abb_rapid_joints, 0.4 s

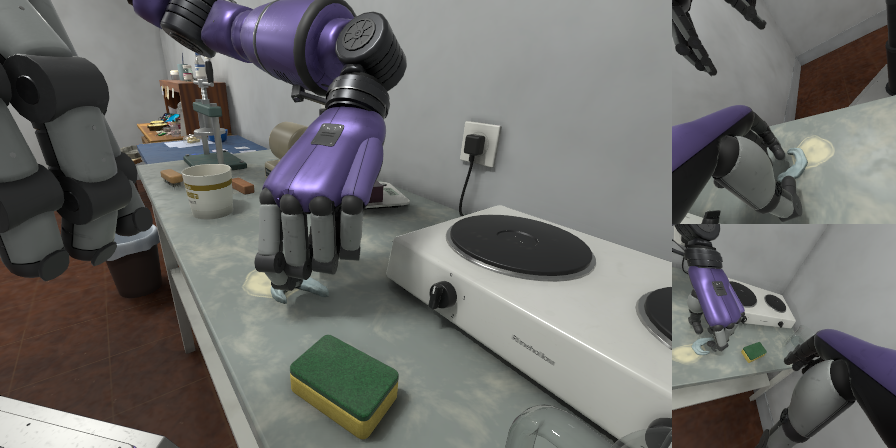R joints 46 25 -57 123 21 -105 63, 653 -110 230, 0 0 -100, 100 0 0, 168, tips 26 -19 216, 37 182 218, 7 183 219, -22 184 213, -49 181 180. L joints 58 22 -65 58 95 -74 -81, 789 160 24, 0 0 -100, 26 97 0, 20, tips 29 -49 196, 29 -115 198, 11 -76 130, -17 -70 116, -37 -68 104. Torso joints 632. Camera 927 -271 306, -20 89 -40, 98 22 0
T_ROB_R: MoveAbsJ [45.6,24.9,-56.5,123.1,20.6,-105.0,63.5], vmax, fine, tool0;
T_ROB_R: g_MoveTo 168.0;
T_ROB_R: Set_thumb [26.2,-18.5,216.2];
T_ROB_R: Set_index [36.9,182.3,218.3];
T_ROB_R: Set_middle [6.9,183.1,219.3];
T_ROB_R: Set_ring [-21.9,183.8,212.8];
T_ROB_R: Set_little [-49.1,180.7,180.0];
T_ROB_L: MoveAbsJ [58.0,21.9,-65.3,58.1,95.3,-74.1,-81.1], vmax, fine, tool0;
T_ROB_L: g_MoveTo 20.5;
T_ROB_L: Set_thumb [29.0,-49.0,195.6];
T_ROB_L: Set_index [29.4,-115.4,197.7];
T_ROB_L: Set_middle [10.9,-75.9,130.0];
T_ROB_L: Set_ring [-17.3,-70.1,115.5];
T_ROB_L: Set_little [-37.2,-68.3,104.4];
Set_torso [632.3];

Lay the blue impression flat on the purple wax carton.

T_ROB_R: MoveAbsJ [45.6,24.9,-56.5,123.0,20.6,-104.9,63.5], vmax, fine, tool0;
T_ROB_L: MoveAbsJ [56.8,20.8,-64.9,55.5,95.0,-73.2,-83.5], vmax, fine, tool0;
T_ROB_L: Set_thumb [28.9,-49.3,195.5];
T_ROB_L: Set_index [29.3,-115.2,197.1];
T_ROB_L: Set_middle [10.8,-76.0,130.7];
T_ROB_L: Set_ring [-18.1,-70.2,115.6];
T_ROB_L: Set_little [-36.6,-68.4,104.5];
